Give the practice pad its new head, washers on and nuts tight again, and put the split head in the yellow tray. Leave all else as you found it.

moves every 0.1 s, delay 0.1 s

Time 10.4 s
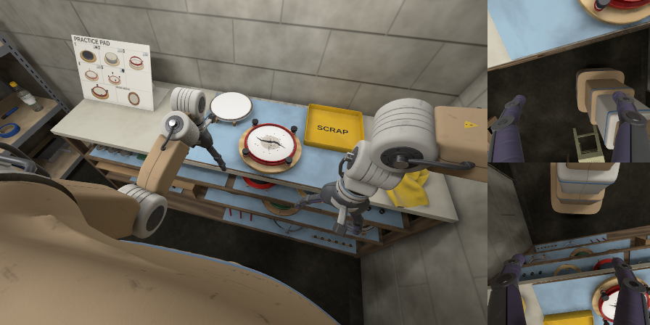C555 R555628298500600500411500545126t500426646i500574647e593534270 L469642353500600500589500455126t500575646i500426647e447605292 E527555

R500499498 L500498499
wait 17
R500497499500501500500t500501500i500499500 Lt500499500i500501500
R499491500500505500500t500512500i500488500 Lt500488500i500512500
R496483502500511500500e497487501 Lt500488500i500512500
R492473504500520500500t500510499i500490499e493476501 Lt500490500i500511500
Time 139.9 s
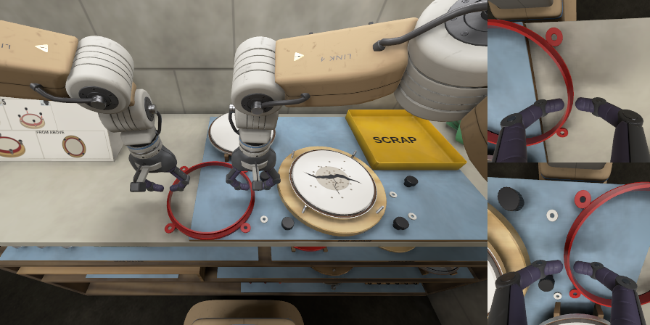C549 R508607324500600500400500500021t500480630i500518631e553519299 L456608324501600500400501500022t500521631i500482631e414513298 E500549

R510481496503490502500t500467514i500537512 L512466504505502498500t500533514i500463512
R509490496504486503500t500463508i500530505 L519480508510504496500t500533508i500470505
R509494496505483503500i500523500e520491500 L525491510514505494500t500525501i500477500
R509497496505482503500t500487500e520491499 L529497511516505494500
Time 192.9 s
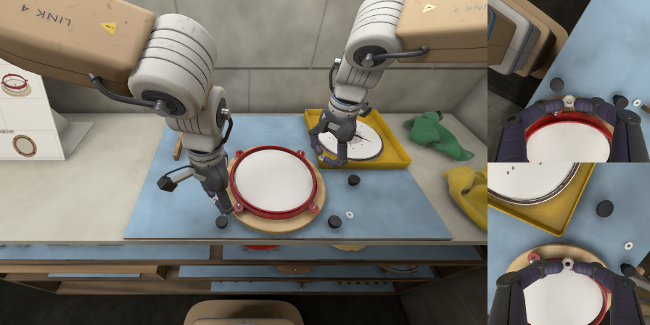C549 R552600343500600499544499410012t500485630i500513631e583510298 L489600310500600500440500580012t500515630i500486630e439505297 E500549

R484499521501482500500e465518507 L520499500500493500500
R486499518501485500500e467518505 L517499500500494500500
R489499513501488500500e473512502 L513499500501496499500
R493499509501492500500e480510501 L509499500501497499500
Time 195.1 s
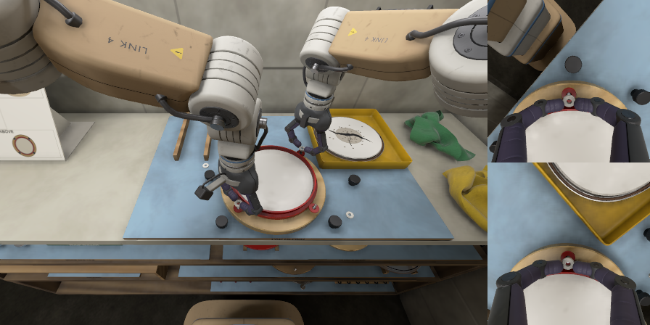C549 R544605354500600500570500429012t500485630i500513631e563521302 L500605311500600500430500571012t500515630i500486630e452511297 E500549

R500503498 L499504499
R500504498 L499504499
R500504497 L500504499
R500504497 L500504498
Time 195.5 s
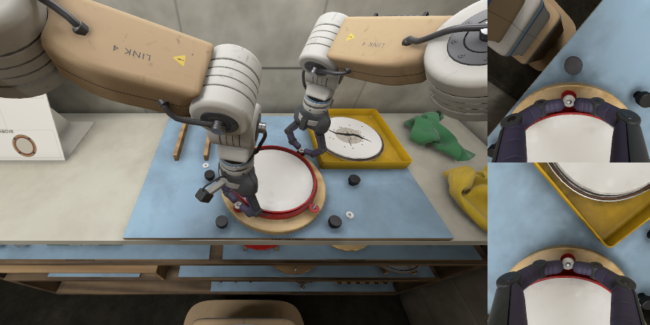C549 R544607354500600500570500429012t500485630i500513631e563523302 L500607311500600500430500571012t500515630i500486630e452512297 E500549

R500503498 L499504499
R500501498 L499502499
hold
hold
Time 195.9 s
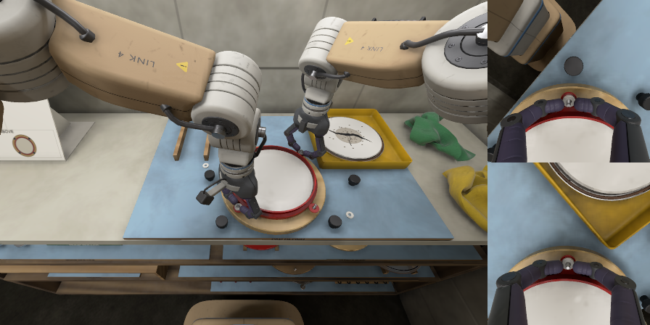C549 R544609354500600500570500429012t500485630i500513631e563524303 L500609311500600500430500571012t500515630i500486630e452514298 E500549

R500499498500497500500t500505497i500494498 L499499499500497500500t500496498i500506497
R500498498500494500500t500502499i500498499 L499499499500495500500t500499499i500502499
R500493498t500499500i500501500 L500496499500499500500t500501500i500499500
R500487497500500500500t500496500i500503500 L500492498500504500500t500503500i500497500
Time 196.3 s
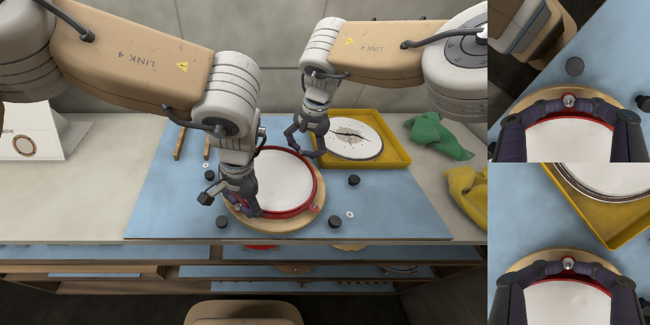C549 R544608354500600500574500432012t500485630i500513631e563523303 L500609311500600500427500568012t500515630i500486630e452514298 E500549

R503479495500498500500t500494500i500506500 L499488498t500506500i500494500
R509476492500492500500t500491500i500511500 L498484498t500510500i500489500
R523483486500485500500 L496481497
R536492478500481500500 L492482494
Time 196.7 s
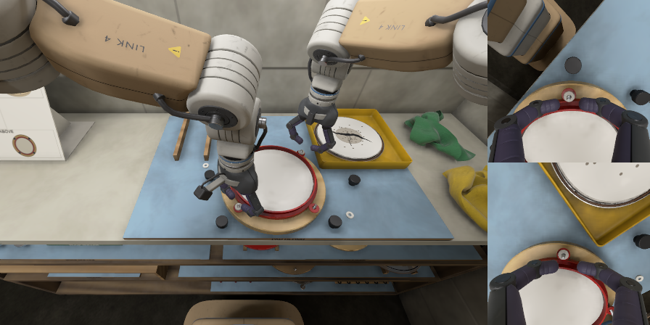C549 R547600353500600500579500438028t500477630i500521631e566518301 L499603311500600500430500571028t500523630i500479630e451511297 E500549

R541497474500480500500e553490493 L487488490500499500500
R542498474500480500500 L483495487500498500500
R540499476500480500500 L482502488500498500500
R535499478499482500500 L485506489e489501502
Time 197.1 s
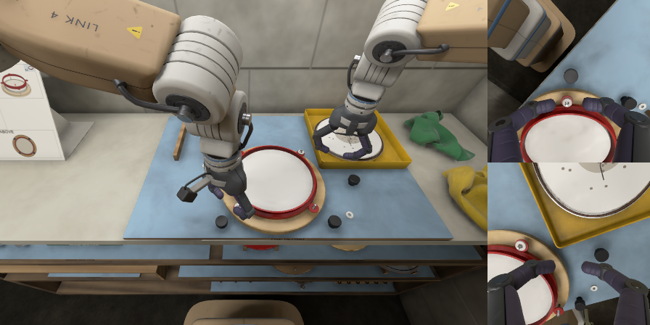C549 R564600343500600501593501464034t500474630i500525631e588511298 L493600307500600500428500570035t500526630i500475630e445507297 E500549

R530502481499484500500e529503490 L489509492499499500500
R523506485499486500500e524508493 L493511496
R515512491500489499500 L497511498
R506515495500491499500 L498509498
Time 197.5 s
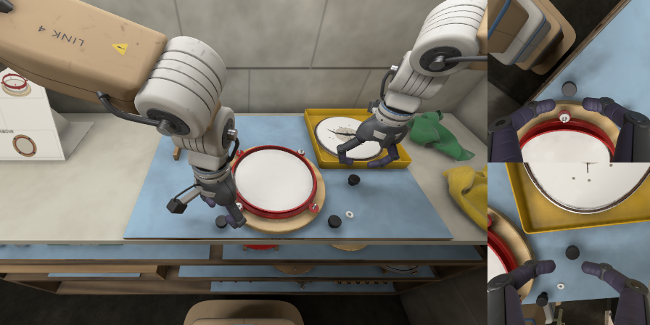C549 R576602336499600500599501487034t500474630i500525631e603511292 L490604305500600500427501569035t500526630i500475630e441509298 E500549

R501512497499494500500e501513505 L499506499
R500508499500497500500e501511504 L499504499
Re500508503
R499500498
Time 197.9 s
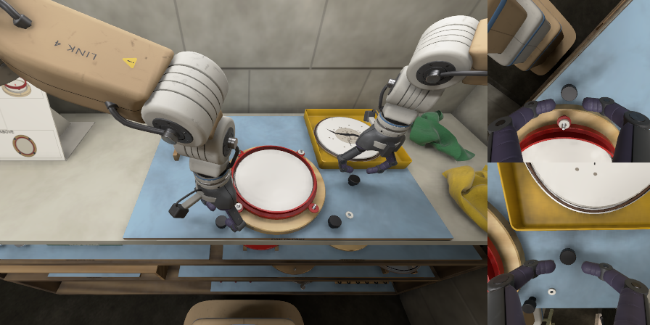C549 R577607335500600500600500494034t500474630i500525631e605515293 L490607305500600499428501569035t500526630i500475630e441511299 E500549

hold
L499499499
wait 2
R498498500
hold
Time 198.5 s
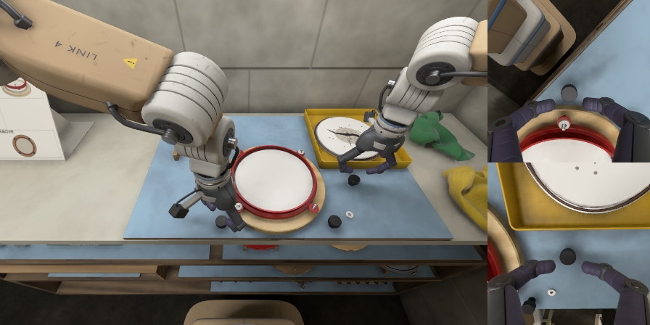C549 R577607335500600500600500494034t500474630i500525631e605516293 L490607305500600500427501569035t500526630i500475630e441511299 E500549

hold
hold
R499505497 L499505499
R499511496 L498512499
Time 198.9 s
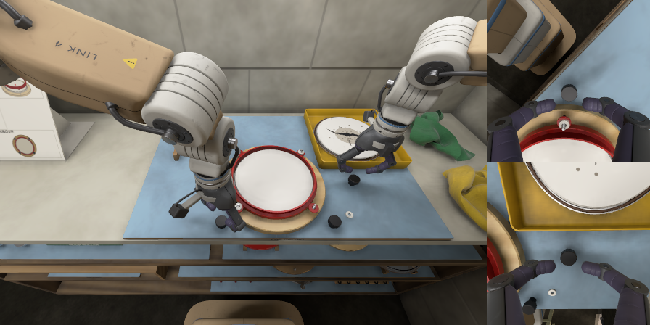C549 R577607336500600500600500494034t500474630i500525631e605516293 L490607305500600500427501569035t500526630i500475630e441511299 E500549

R499514497 L498515499501499500500
R500514498 L499515498
R500511499 L499511499
R499507499 L499507499
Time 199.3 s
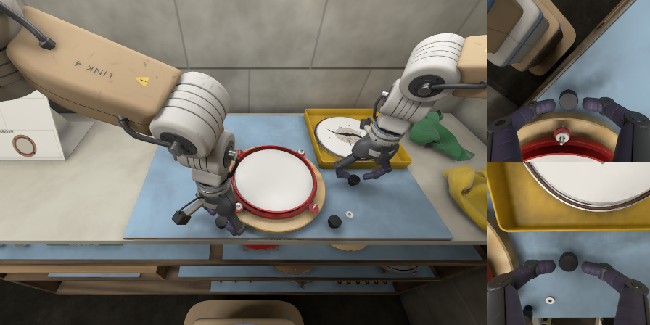C549 R577613335500600500600500494034t500474630i500525631e605519294 L489614305500600500427500568035t500526630i500475630e443515301 E500549

R499503499 L499503499
hold
hold
hold
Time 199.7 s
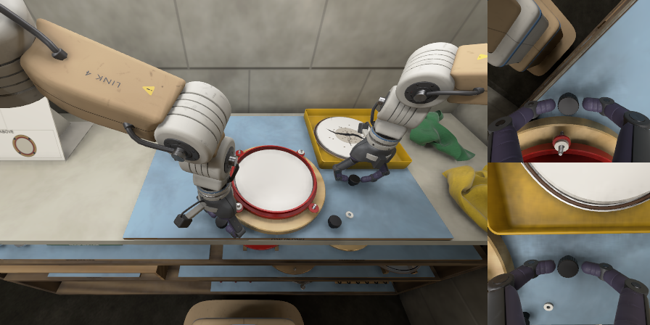C549 R577616335500600500600500494034t500474630i500525631e605521295 L489616305500600500427500568035t500526630i500475630e443517301 E500549

Rt500506500i500495500 Lt500494500i500505500
hold
Rt500505500i500495500 Li500505500
Ri500495500 Lt500498500i500505500
Rt500498500i500498499 Li500502500
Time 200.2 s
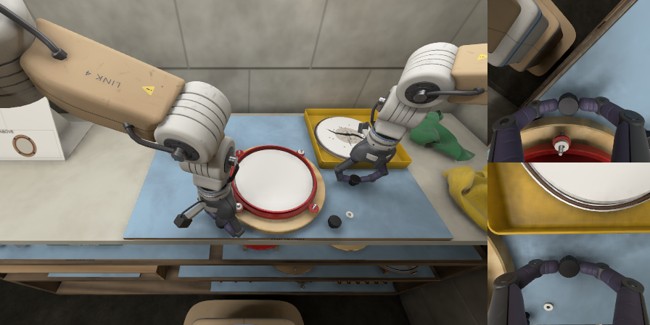C549 R577616335500600500600500494024t500480630i500521631e605521294 L489616305500600500427500568025t500521630i500479631e443517301 E500549

Rt500501498i500494497 Lt500501499i500503498
Rt500505496i500490494 Lt500498498i500508496
Rt500507497i500490495 Lt500495497i500511494
Rt500508497i500489495 Lt500494497i500509496
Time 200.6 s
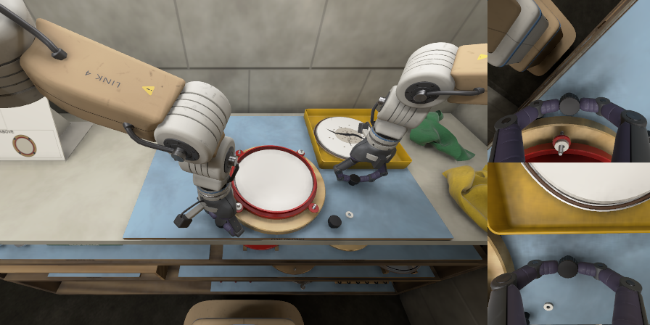C549 R577616335500600500600500494022t500479629i500518629e605521294 L489616305500600500427500568022t500521629i500482629e443517301 E500549

Ri500489496 Lt500492497i500510496
hold
Li500511496
hold
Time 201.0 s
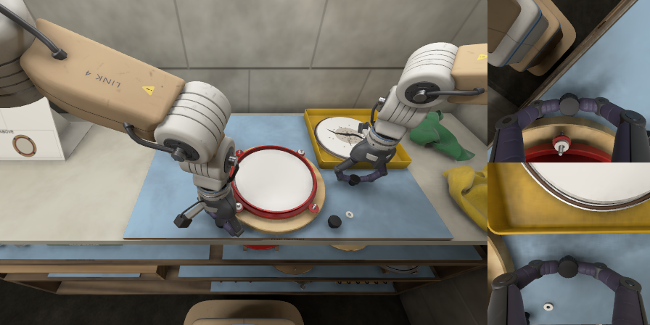C549 R577616335500600500600500494021t500480629i500518630e605521294 L489616305500600500427500568021t500520629i500482630e443517301 E500549

R499495499500499500500 L499496499
R499489499500498500500 L499490499500498500500
R499480499500497500500 L499482498500495500500
R499471499500496500500 L499475499500492500500
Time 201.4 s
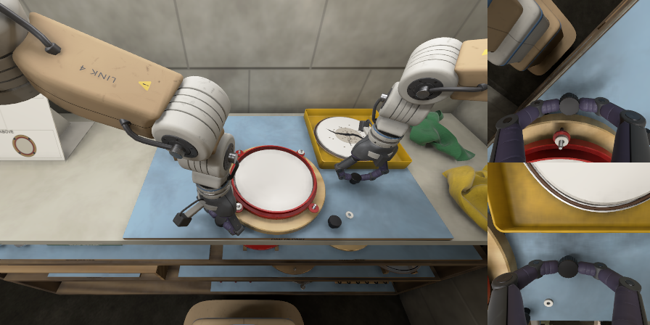C549 R577613335500600500600500496021t500480629i500518630e605520294 L489613305500600500426500567021t500520629i500482630e442516301 E500549

R495464501500494499500 L500468500500490500500
R487460505500490499500 L502464501500488500500
R476468512500484500500 L503470502500480500500e502485493
R464483519499478500500 L505481503499465500500e505493496
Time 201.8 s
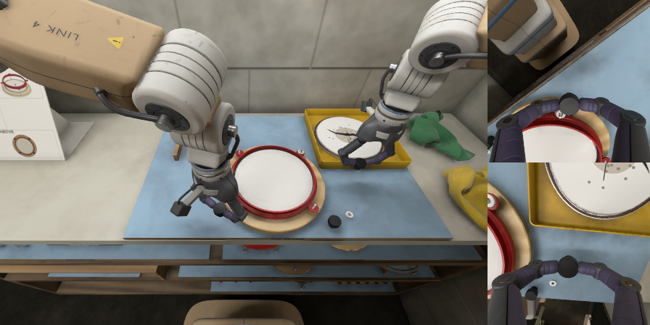C549 R574598337500600500600500509021t500480629i500518630e603512293 L490600305500600501415500553021t500520629i500482630e440509299 E500549

R458496523499477499500 L507492504499455500500
R457499524500477500500 L509496506500450500500e510505501
R462498520501480500500 L510497505500449500500e512502499
R468498516501483500500 L510498505500449500500e512505500
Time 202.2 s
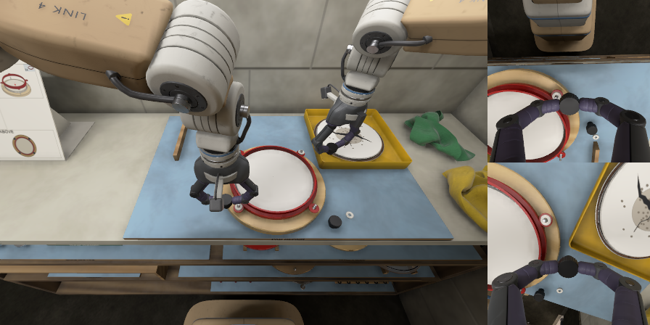C549 R557597347500600499591501541021t500480629i500518630e583511298 L494597308500600500401500490021t500520629i500482630e443508297 E500549

R473499514501485500500 L510498505501450500500e511504499
R478499512501488500500 L509499505501456500500e511502498
R483499508501491500500 L507499504500464500500e508504500
R487499505501494500500 L506499503500473499500e506505501
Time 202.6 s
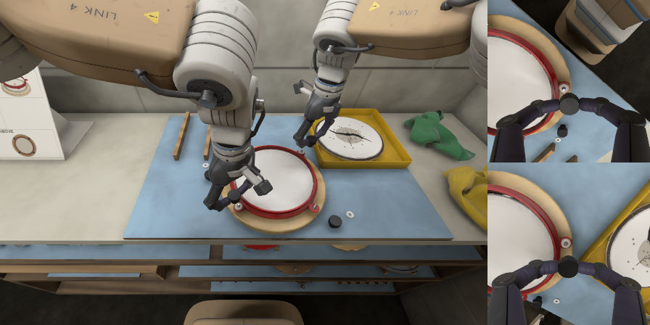C549 R546596353500600499581500559021t500480629i500518630e566514300 L498596310500600500430500428021t500520629i500482630e448508297 E500549

R492499502501496500500 L503499501501484499500e503504501
L501499500501493500500
L500498499
hold
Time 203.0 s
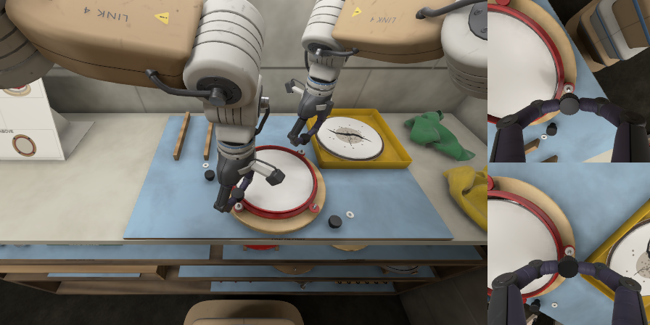C549 R543596355500600500578500563021t500480629i500518630e561515300 L500596311500600500447500415021t500520629i500482630e450510297 E500549

hold
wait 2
R501499497
hold
hold
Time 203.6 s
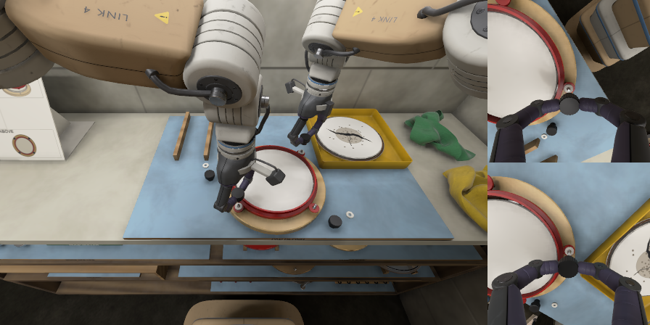C549 R543596355500600500578500563021t500480629i500518630e562515300 L500596311500600500447500415021t500520629i500482630e450510297 E500549

hold
R500505498 L499506499
R500512499 L499512499
R500513499 L500513499
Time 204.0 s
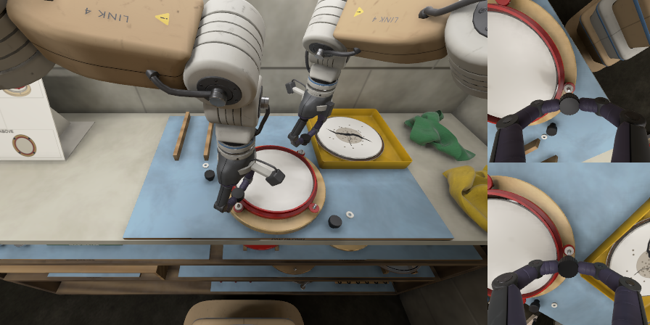C549 R544597355500600500578500563021t500480629i500518630e562516300 L499597311500600500447500415021t500520629i500482630e450510297 E500549

R500510498 L500510499
R500506497 L499507498
R500504498 L499504498
R500503498 L499503499
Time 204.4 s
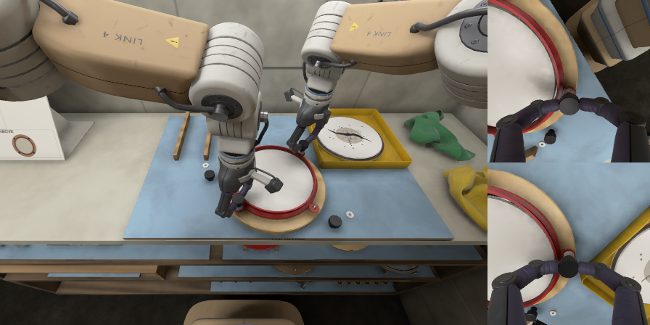C549 R544602355500600500578500563021t500480629i500518630e562518301 L500602311500600500447500415021t500520629i500482630e450514298 E500549

R500503498 L500503499
R500502498 L500503499
R500502498 L499502499
hold
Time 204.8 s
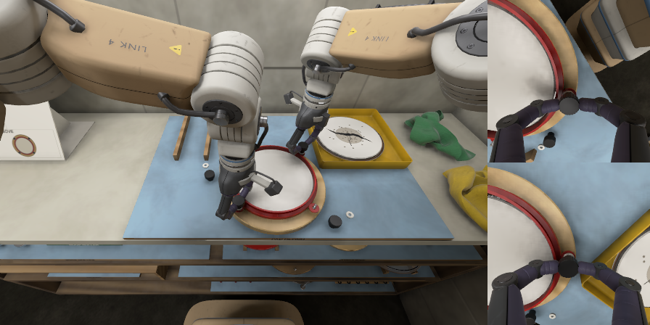C549 R544604355500600500578500563021t500480629i500518630e563520302 L500604311500600500447500415021t500520629i500482630e450515299 E500549

hold
R500500498500508500500 L499501499500508500500
R500500497500518500500 L499501499500518500500
R500500497500529500500 L499501499500529500500
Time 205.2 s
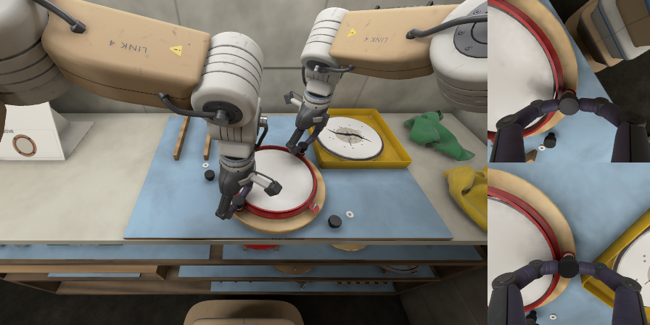C549 R544604355500600500580500559021t500480629i500518630e562520302 L500604311500600500443500418021t500520629i500482630e451515299 E500549

R500500497500538500500 L499500498500538500500
R500500497500547500500 L499500498500547500500e504490495
R500500497500555500500 L499500498500555500500
R500500497500558500500e493509500 L499500498500557500500
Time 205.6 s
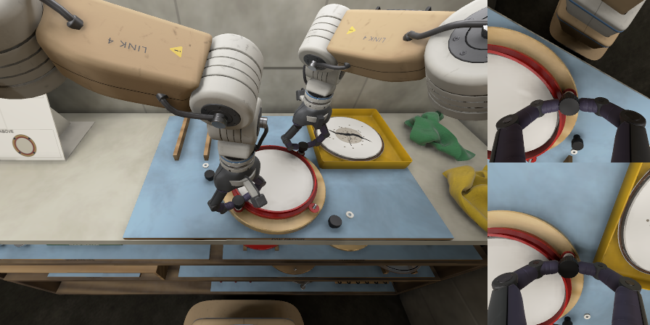C549 R544604355500600500599500510021t500480629i500518630e562523302 L500604311500600500409500458021t500520629i500482630e451512297 E500549

R500500497499558500500e495504501 L499500498500558500500
R500500497500558500500e497503500 L499500498500558500500
R499500497500559500500e498503501 L499500498500559500500
R499500497500559500500e498502501 L499500498500559500500
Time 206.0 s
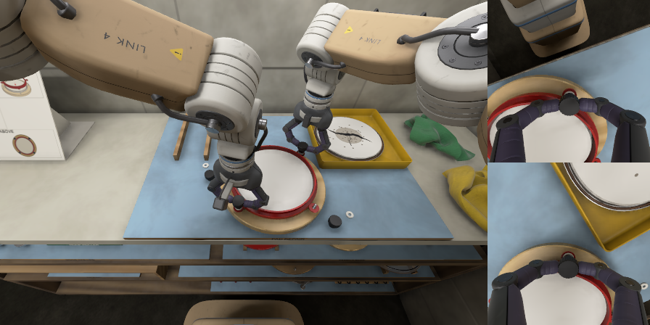C549 R544605355500600500574500432021t500480629i500518630e561525303 L500605311500600500408500540021t500520629i500482630e453507295 E500549

R499500497500559500500e497503500 L499500498500559500500e504497497
R499500497500559500500e497503500 L499500498500559500500e501502501
R499500497500558500500e497503500 L499501498500558500500e500504502
R499500497500559500500e496504500 L499501498500559500500e501502500
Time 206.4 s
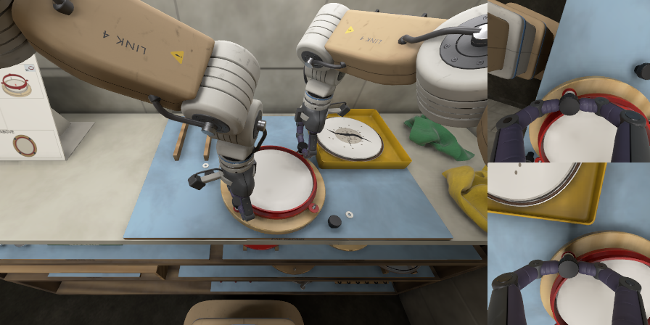C549 R544605355500600500497500400021t500480629i500518630e561525303 L499605311500600500470500595021t500520629i500482630e454505293 E500549

R499500497500558500500e496504500 L499500498500558500500e500502501
R498500498500558500500e496503500 L499500499500558500500e500502501
R498500498500558500500e496503500 L499501499500558500500e501501500
R499500498500557500500e496503500 L499500498500557500500e501502501
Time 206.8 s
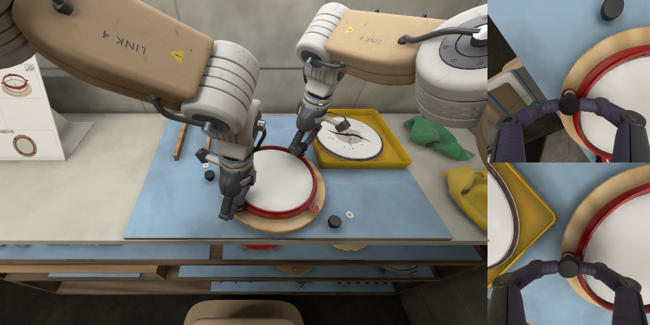C549 R544605355500600500422500437021t500480629i500518630e561525303 L499605311500600500553500585021t500520629i500482630e454505293 E500549

R499500498500558500500e496504500 L499500499500558500500e500503502
R499500498500559500500e496504500 L499501499500559500500e500502501
R499500498500559500500e496504500 L499501498501559500500e500502501
R499500499500559500500e497503500 L499500499500558500500e500502502
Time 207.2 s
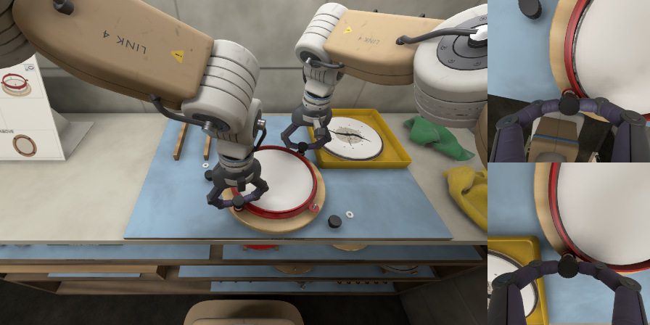C549 R543605355500600500400500506021t500480629i500518630e560525303 L499605311500600500596500527021t500520629i500482630e454504293 E500549

R499500499500558500500e497503500 L499500499500557500500e501501501
R500500498500558500500e498503500 L499501498500558500500e501502501
R500500498500558500500e498503500 L499501498500558500500e500503502
R500500498500559500500e498503501 L499500499500559500500
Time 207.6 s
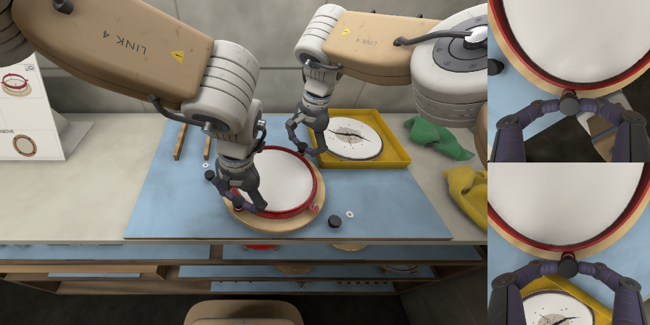C549 R543605355500600500448500585021t500480629i500518630e560525303 L499605312500600500577500437021t500520629i500482630e454504293 E500549

R500500498500554500500 L499500498500554500500e501502501
R500500498501534500500 L499500498500534500500
hold
R500500497500502500500 L499501498500502500500
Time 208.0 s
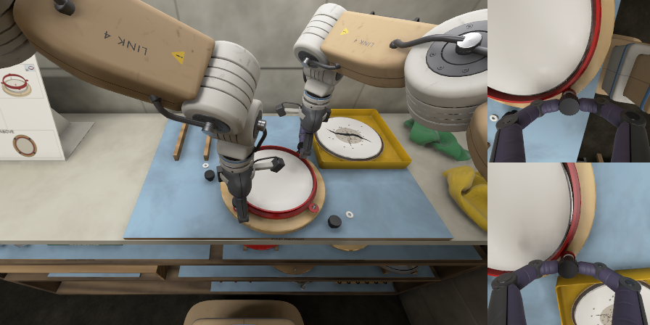C549 R543605355500600500517500599021t500480629i500518630e559526303 L499605311500600500516500401021t500520629i500482630e454504293 E500549

hold
hold
R500499497500497500500t500505498i500492497 L498499498500497500500t500495498i500509496
R500498497500492500500t500502499i500497499 L498498498500492500500t500498499i500503499
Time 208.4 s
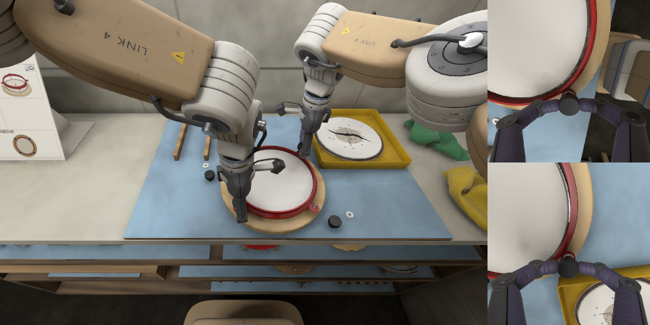C549 R543605355500600500519500598021t500480629i500518630e559527303 L500605311500600500514500401021t500520629i500482630e455504293 E500549

R500498497500485500500t500499500i500501500 L499498498500484500500t500501500i500499500
R500498497500475500500t500497500i500503500 L499498498500474500500t500503500i500497500
R500499497500461500500t500497500i500503500 L498499498500460500500t500503500
R499499497501447500500 L499499499500447500500
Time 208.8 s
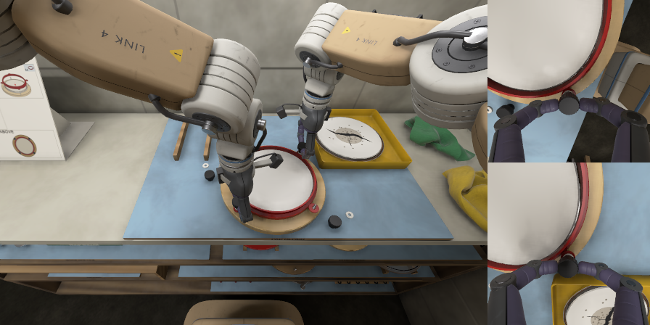C549 R543605355500600500496500600025t500478629i500519630e560525302 L499604311500600500536500407025t500522629i500480630e453505294 E500549

R500498497500441500500i500502500 L499499499500441500500
R500498497500442500500i500502500e498501500 L500499499500442500500i500498500
R499499498500441500500 L499499498500441500500t500500501
R500499498500441500500t500500501e498503501 L499499498500441500500
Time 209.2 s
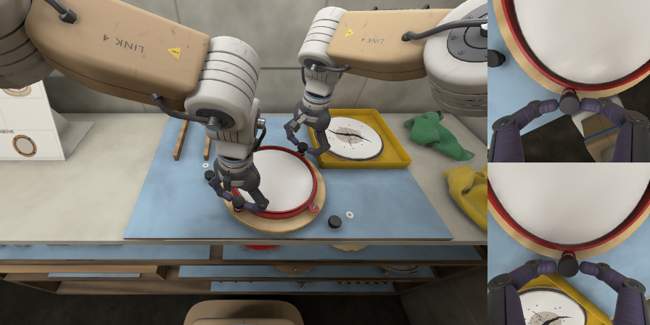C549 R543604355500600500424500565030t500476629i500522630e562522302 L499605311500600500593500464028t500524629i500479630e451510297 E500549

R500498497500441500500e498504501 L500499498500441500500
R500499497500441500500e498504501 L500499499500441501500e501509503
R500499497500440500500e498502500 L499499499500440501500e501506502
R500499497500441500500e498502500 L500499498500440500500e501501500
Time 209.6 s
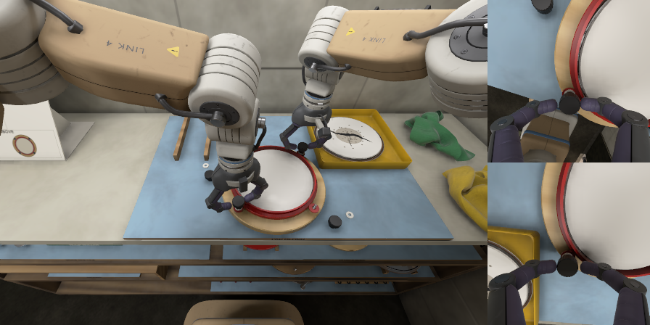C549 R543605355500600500402500482030t500476630i500523630e562521302 L499605311500600500587500549030t500523630i500477630e450515299 E500549

R500499497500440500500e497502500 L500499498500440500500
R500499497500441500500e497503500 L500499499500441500500e502501500
R500498498500441500500e497504500 L499499499500441500500e502499500
R501499498501441500500e497504501 L499499499500441500500e501500499
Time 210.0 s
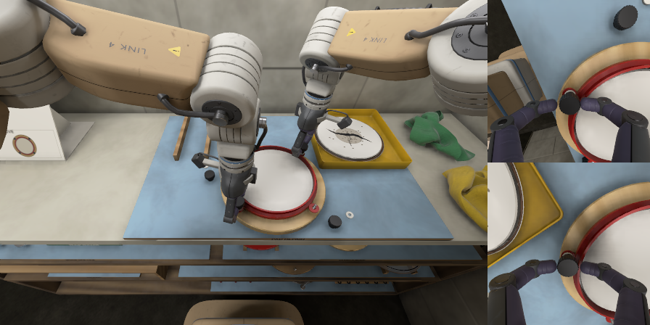C549 R543605355500600500443500418030t500476630i500523630e562521302 L499605311500600500527500596030t500523630i500477630e450515299 E500549

R501499498501440500500e498503501 L500499499500441500500e501501500
R500499497500441500500e497503500 L500499499500441500500e501503501
R500499497500441500500e496503500 L500499499500440500500e501501500
R500499498501440500500e497504500 L500499499500440500500e501501500
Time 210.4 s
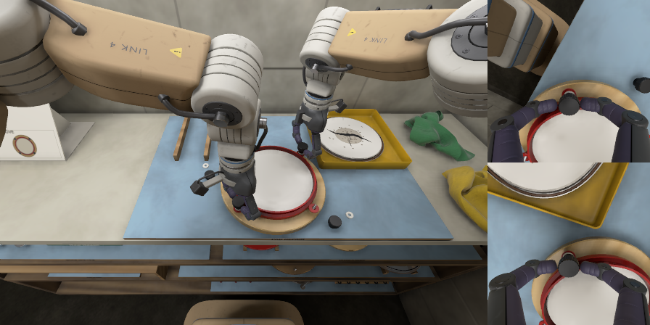C549 R544605355500600500537500407030t500476630i500523630e562521302 L499605311500600500435500576030t500523630i500477630e450515299 E500549

R500498498501440500500e497503500 L500498499500440500500e500501500
R500498498500440500500e497503500 L499499499500440500500e499501501
R500499498500440500500e496502500 L499498499500440500500e499502501
R500499498501441500500 L499498499500441500500e500500500
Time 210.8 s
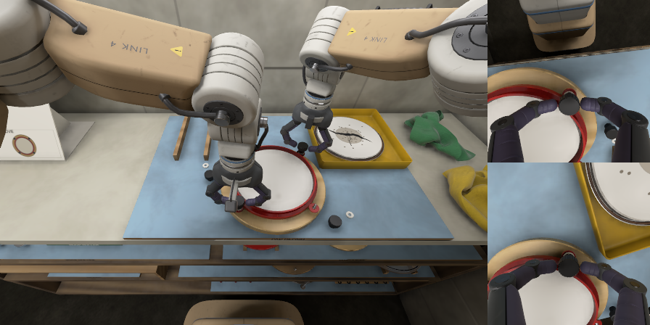C549 R544604355500600500596500471030t500476630i500523630e562521302 L499604311500600500400500497030t500523630i500477630e450515299 E500549

R500499498501440500500 L499499499500440500500
R500498498500444500500 L499499499500443500500e499508503
R500498498500465500500 L499499499500465500500
R500498498500487500500 L499499499500488500500
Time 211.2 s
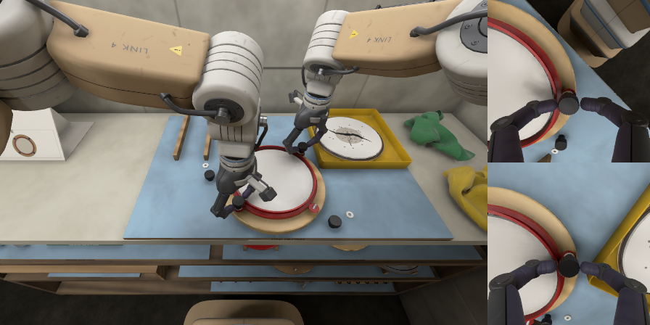C549 R544605355500600500584500554030t500476630i500523630e562517301 L499604311500600500438500422030t500523630i500477630e450517300 E500549

hold
hold
L500499499501500500500
hold
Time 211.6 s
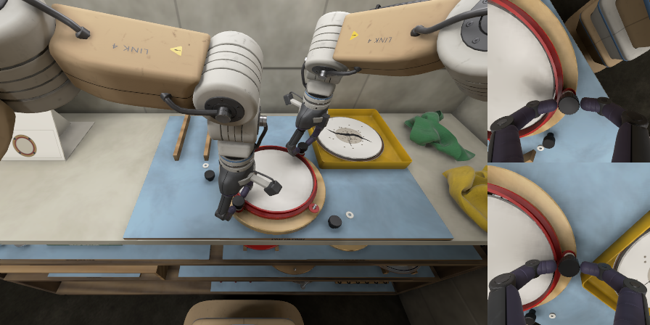C549 R544605355500600500578500563030t500476630i500523630e563517301 L499605311500600500447500415030t500523630i500477630e450517300 E500549

R500499498500501500500t500505500i500495500 Lt500495500i500504500
L499499498500501500500
R500499498500507500500t500505500i500495500 L499499498500507500500t500496500i500504500
R500499498500517500500t500499499i500498499 L499499499500517500500t500501500i500500501
